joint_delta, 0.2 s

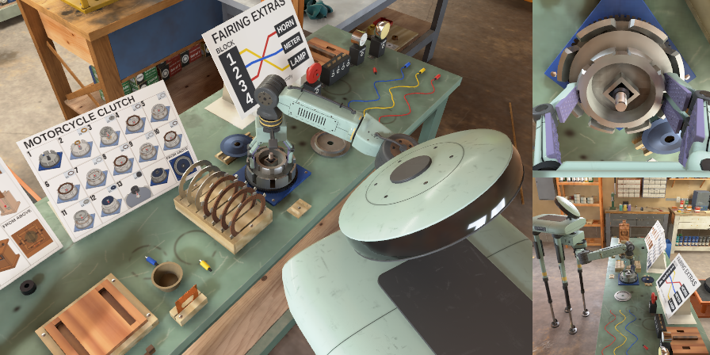R joints 58 105 -80 92 106 -99 60, 744 -93 889, 0 0 -100, 41 91 0, 97. Torso joints 547. Base. Camera -126 378 1837, 62 -32 -72, -47 -88 -1

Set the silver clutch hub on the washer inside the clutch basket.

R503493488510494514503489
